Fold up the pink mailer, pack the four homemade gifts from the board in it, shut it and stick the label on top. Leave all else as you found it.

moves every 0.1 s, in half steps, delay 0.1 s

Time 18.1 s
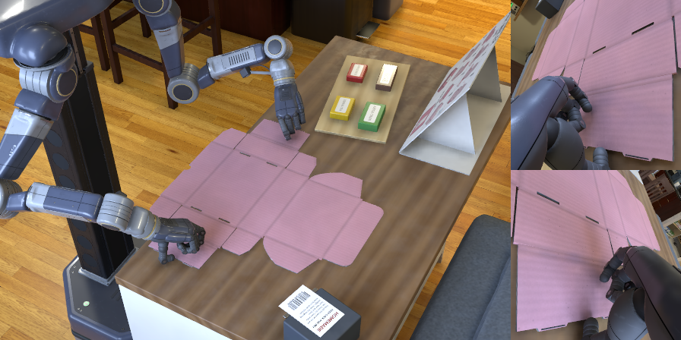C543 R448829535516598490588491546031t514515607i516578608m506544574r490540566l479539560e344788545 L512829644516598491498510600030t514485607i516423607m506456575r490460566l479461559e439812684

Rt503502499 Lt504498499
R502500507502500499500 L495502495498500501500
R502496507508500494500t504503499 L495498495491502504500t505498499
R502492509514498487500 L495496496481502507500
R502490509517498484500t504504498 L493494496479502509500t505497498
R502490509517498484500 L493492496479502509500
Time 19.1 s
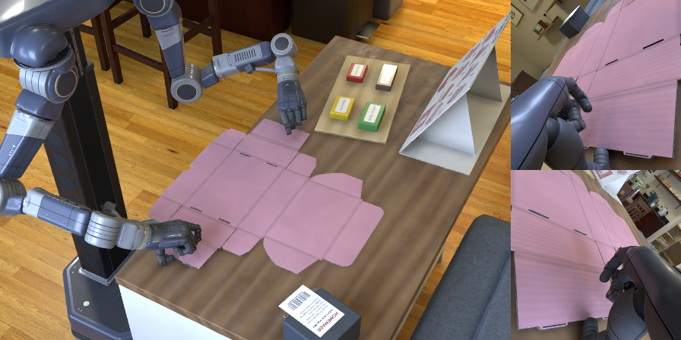C543 R448827535531595506584470544031t514515608i516578608m506544574r490540566l479539560e343792552 L512827644508595469498531595031t514485608i516423607m506456575r490460566l479461559e440812684

R506488514510498494500 L490488491490502506500t506495497
R507486519509498496500t507504497 L491486489t506496497
R508478523t507504497 L487480486495502503500
R511470528 L485470481t507496497
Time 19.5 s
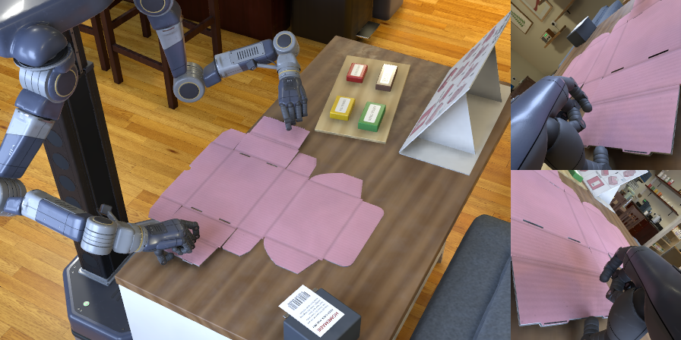C543 R448824535534593512583464543029t514516607i516578608m506544574r490540566l479539560e344792551 L512824644506593464498536593029t515484607i516423607m506456575r490460566l479461559e442811684

R508466515t499498500 L489466487t502500499
R508466515t496496502 L489466487
R509470519 L488468484t500503500
R509474519t497498501 L490474485t499503500
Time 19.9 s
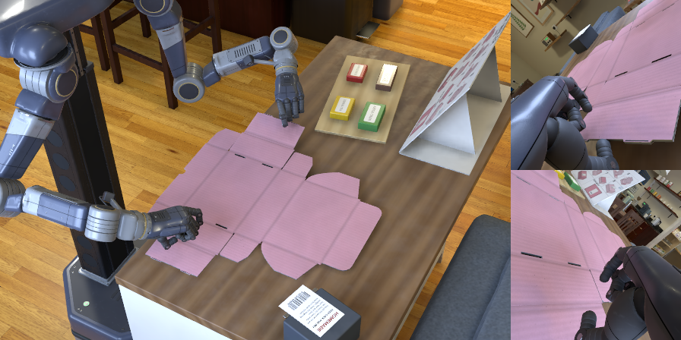C543 R451816540534593514582463543028t518518606i516578608m506544574r490540566l479539560e344791549 L509816639504593463499538593025t521480605i516423607m506456575r490460566l479461559e442811684

R499492502494502498500e495494496 L498494499503498497500t498504500
R490514485487504501500 L508514517507496491500t497503500
R483522479 L512522524504496493500t496503500
R483524479 L513524527t497502500
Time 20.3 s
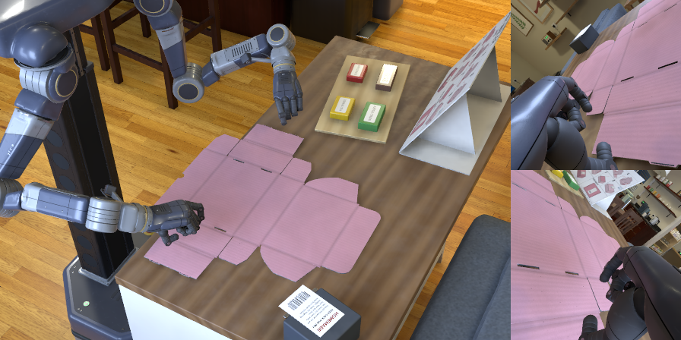C543 R450816539534594508583466543029t516517607i516578608m506544574r490540566l479539560e342790550 L510817640509593465498535594028t519482606i516423607m506456575r490460566l479461559e441811684

R482522474498500501500 L517522530504500499500t498501500
R483512472496500505500 L519512530506500500500
R494484476493502510500 L520484518511500499500
R511460482490502512500 L521460498515500498500
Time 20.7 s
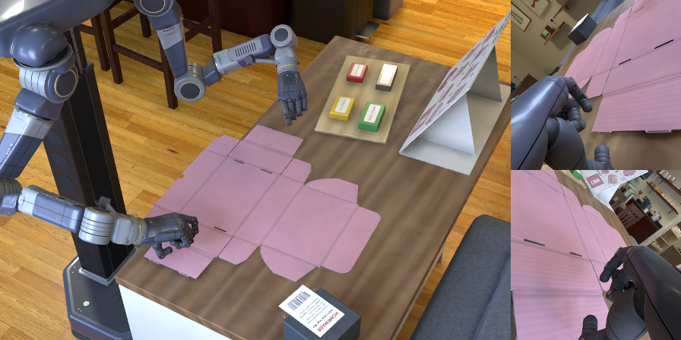C543 R447820534533594507584468544029t516517607i516578608m506544574r490540566l479539560e342790550 L513820645509594468498533595029t516483607i516423607m506456575r490460566l479461559e443811684

R547462488491500510500e537458434 L533462464515500498500
R581478492493500509500e568460428 L544476431511500497500
R601490495495500509500e589468434 L553490415509498498500
R607498495496502507500e598472446 L556498410506498500500
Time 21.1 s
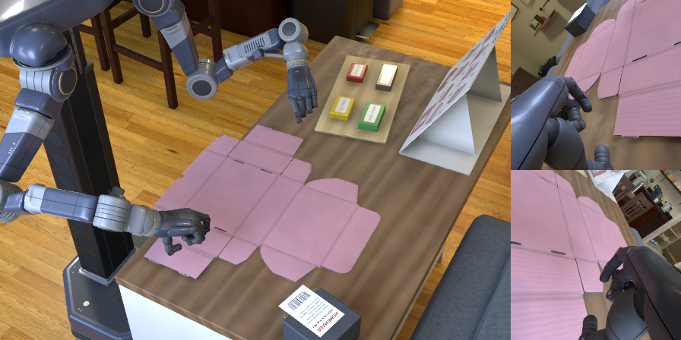C543 R456813530525597501586478545029t516517607i516578608m506544574r490540566l479539560e350782537 L521813638511597478498523597029t516483607i516423607m506456575r490460566l479461559e454808683

R607504495495506505500e601474460 L556504410507496498500
R604508492493508504500e599474472 L555508414507492496500
R602514491491514504500e601476480 L555514414510486494500
R603520489490518506500e600476491 L557520416508484494500
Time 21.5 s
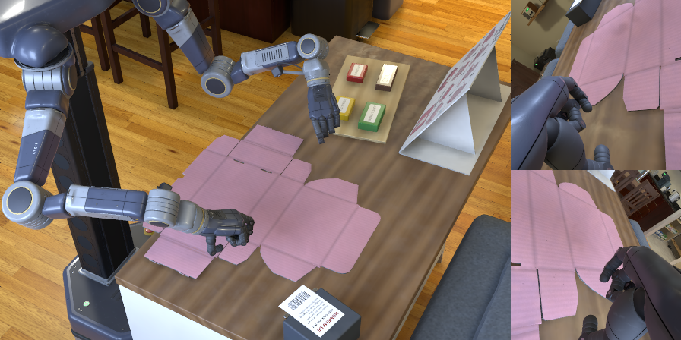C543 R480814528519598497589484543029t516517607i516578608m506544574r490540566l479539560e373775527 L534815618511598485495516599029t516483607i516423607m506456575r490460566l479461559e466801676

R596526485491514504500e597480502 L556526424506486493500
R586528482493510502500 L556526433506488493500
R572528479496508501500 L553528444
R560528479 L545526457499496498500
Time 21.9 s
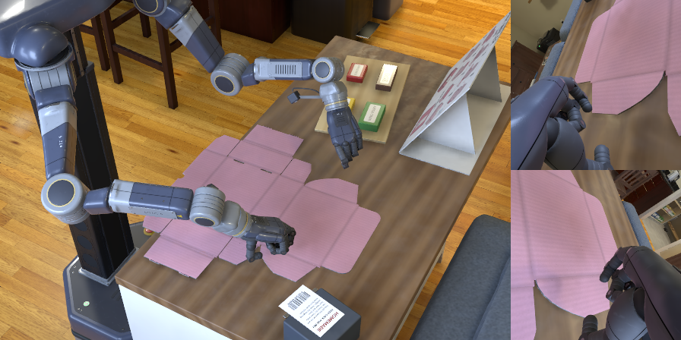C543 R504820524514598490594490534029t516517607i516578608m506544574r490540566l479539560e398770528 L549821600516598493485509598029t516483607i516423607m506456575r490460566l479461559e476790665

R532518488 L525516476
R507506496
hold
L497498503
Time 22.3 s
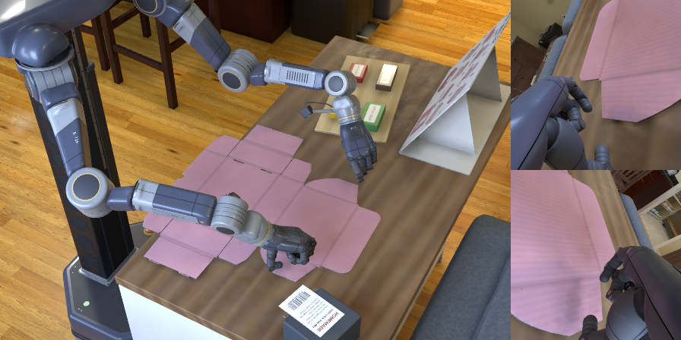C543 R511824522514598489594490533029t516517607i516578608m506544574r490540566l479539560e404770530 L554824595517598493484510598029t516483607i516423607m506456575r490460566l479461559e478788663

hold
hold
L500500500
R498500501 L502500501
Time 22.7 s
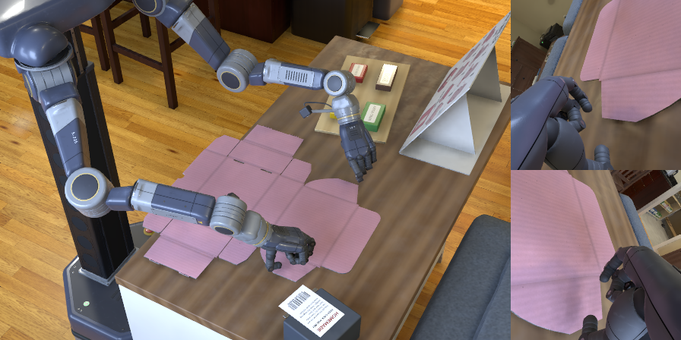C543 R511824522514598489594490533029t516517607i516578608m506544574r490540566l479539560e403770530 L554824595517598493484510598029t516483607i516423607m506456575r490460566l479461559e478787663

hold
hold
R495502488500498500500 L493502490
R492504477 L486506477500498500500
